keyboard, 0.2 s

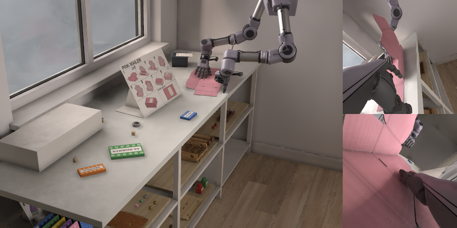R 226 1051 2946, -15 96 -25, -10 -27 -96, 29, tips 56 104 74, 30 143 97, 5 153 102, -20 145 97, -45 123 84. L 312 948 2531, -6 98 20, 4 21 -98, 45, tips 15 -6 124, 24 -87 126, 5 -44 74, -11 -40 66, -27 -37 60. Base. Camera 1793, 0 41 91, 100 -1 0

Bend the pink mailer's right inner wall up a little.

R> x15 index 0 0 1 L> a24 f4 w6 e3 l1 x2 thumb 0 6 -5 index 0 -6 -5
